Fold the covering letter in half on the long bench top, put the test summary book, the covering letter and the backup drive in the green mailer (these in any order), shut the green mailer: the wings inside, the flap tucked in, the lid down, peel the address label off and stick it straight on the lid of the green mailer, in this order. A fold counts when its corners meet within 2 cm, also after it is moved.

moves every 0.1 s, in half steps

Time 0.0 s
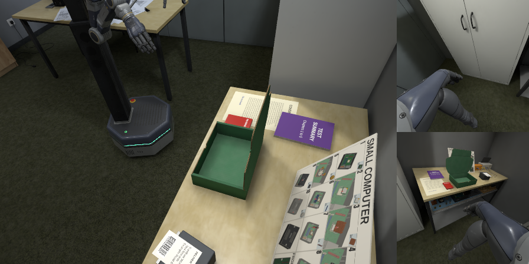C547 R432643533541591509528497404096t515488623i521606624m504606625r487607622l472604602e354649587 L457633622509596474408498462096t515512623i521394624m504394625r487393622l472396602e373638631

R498498502 L498498502
B501498499
B504494497
L498500500 B508488495
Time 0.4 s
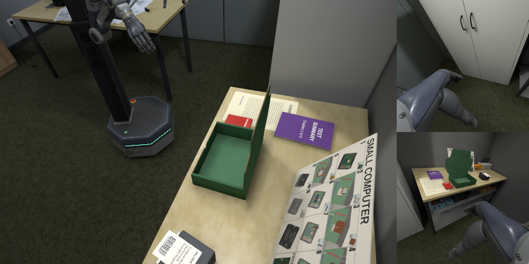C547 R432642531542590509527497404096t515488623i521606624m504606625r487607622l472604602e355649586 L457632620509596473407498462096t515512623i521394624m504394625r487393622l472396602e373638630

B512482492
B516476490
B520471487
B523466485
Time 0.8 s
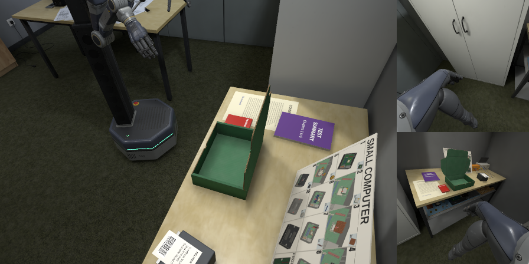C547 R437643518542591508524497403096t515488623i521606624m504606625r487607622l472604602e360649576 L465633605508596473406498466096t515512623i521394624m504394625r487393622l472396602e380638620

B525461482
B528456481
B531452479
B533449477
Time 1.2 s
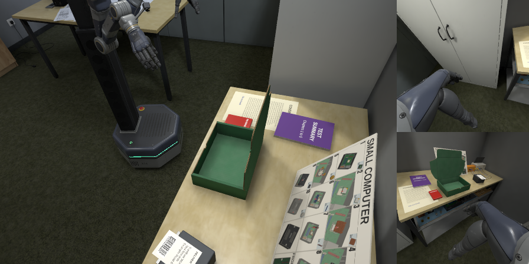C547 R443643493542591505518497402096t515488623i521606624m504606625r487607622l472604602e370649557 L477633579506596473404498471096t515512623i521394624m504394625r487393622l472396602e392638599

B535446476
B537443475
B538441474
B539440473
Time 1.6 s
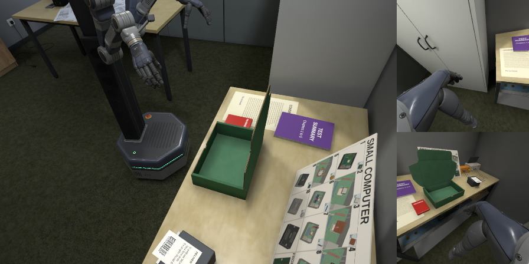C547 R449643461542591502510497401096t515488623i521606624m504606625r487607622l472604602e381649531 L489633545504596473402498479096t515512623i521394624m504394625r487393622l472396602e406638572

B539440473
B539439473
B539440474
B538441474
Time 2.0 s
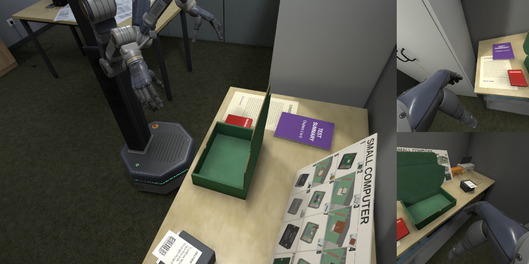C547 R453643427542591499502498400096t515488623i521606624m504606625r487607622l472604602e390649503 L500633507502596472401498487096t515512623i521394624m504394625r487393622l472396602e419638541

B537443475
B535445476
B534448477
B532451478
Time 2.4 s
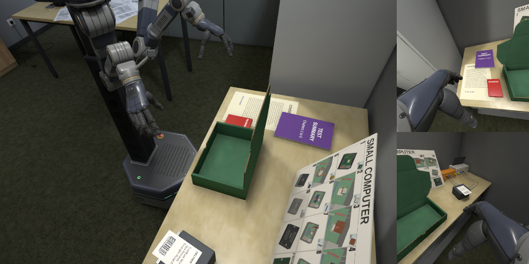C547 R454643400542591496496498400096t515488623i521606624m504606625r487607622l472604602e397649477 L506633477500596472400498493096t515512623i521394624m504394625r487393622l472396602e429638513

B529455480
B526459482
B523464484
B520470486
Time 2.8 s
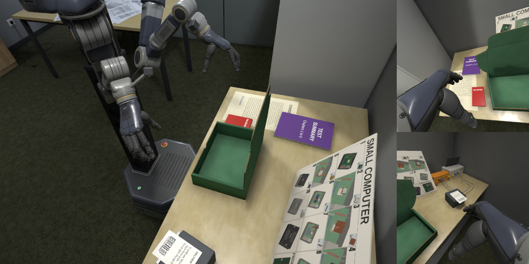C547 R453643377542591494490498401096t515488623i521606624m504606625r487607622l472604602e400649456 L509633451498596473400498499096t515512623i521394624m504394625r487393622l472396602e434638491

B517475489
B513480492
B509486494
B505493496
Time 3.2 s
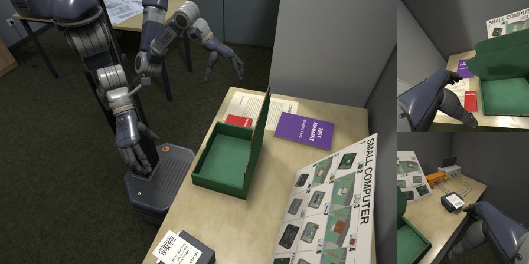C547 R452643365542591493487498401096t515488623i521606624m504606625r487607622l472604602e402649446 L510633437498596473400498501096t515512623i521394624m504394625r487393622l472396602e436638479

hold
hold
hold
hold
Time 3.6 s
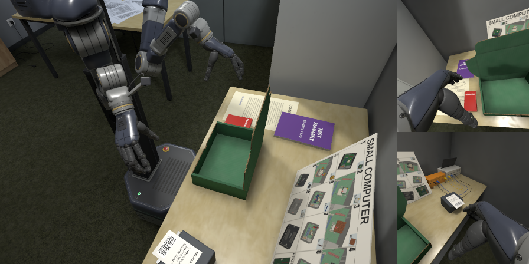C547 R452643366542591492487497401096t515488623i521606624m504606625r487607622l472604602e402649446 L510633438498596472400498502096t515512623i521394624m504394625r487393622l472396602e437638479

hold
hold
hold
hold
